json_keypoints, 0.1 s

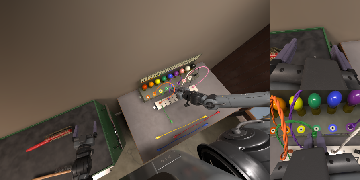R 344 -434 150, 69 9 -72, 13 -99 0, 13. L 351 246 250, 91 -12 -40, -21 -96 -18, 94. Base. Head -25 68. Camera 211 -24 888, 33 -16 -93, -42 -91 0
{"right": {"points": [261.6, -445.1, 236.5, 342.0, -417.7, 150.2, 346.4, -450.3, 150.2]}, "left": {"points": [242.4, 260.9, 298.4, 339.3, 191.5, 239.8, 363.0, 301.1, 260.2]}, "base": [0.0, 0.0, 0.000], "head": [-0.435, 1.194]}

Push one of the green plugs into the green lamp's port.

{"right": {"points": [279.5, -434.8, 208.1, 369.3, -421.0, 129.1, 370.2, -441.0, 129.1]}, "left": {"points": [242.3, 261.0, 298.4, 339.3, 191.6, 239.8, 363.0, 301.2, 260.1]}, "base": [0.0, 0.1, 0.000], "head": [-0.433, 1.194]}
